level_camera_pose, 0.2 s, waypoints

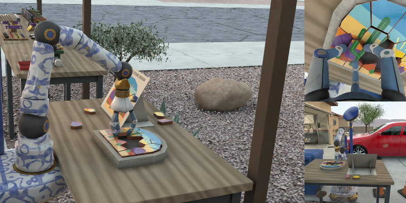R -92 650 1659, 0 100 0, 45 0 -90, 49, tips 0 -33 146, 28 16 147, -28 16 147. Base. Camera 709, 2 30 95, 100 -6 0
R477663665500600500545500410049t500500500i500500500m500500500 B500500500

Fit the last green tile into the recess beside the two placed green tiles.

R477661665500600500545500410056t500495500i504502500m495502500
